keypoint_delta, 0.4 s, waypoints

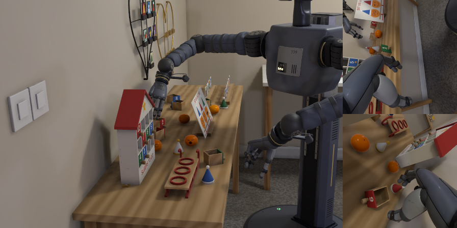R -88 549 1838, -32 95 0, -1 -1 -100, 71, tips 15 4 124, 24 90 125, 6 90 125, -10 40 66, -22 39 59. L 263 631 1388, -40 91 -14, 33 0 -94, 72, tips 15 -3 124, 24 -90 126, 6 -90 126, -10 -40 66, -21 -39 59. Base. Camera 667, -1 29 96, 100 4 0

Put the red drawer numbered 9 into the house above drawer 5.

R521519533429478434505477460t500500500i500500500m500500500r500500500l501500500 L500500500501500496498500504t500500500i500500500m500500500l499500500
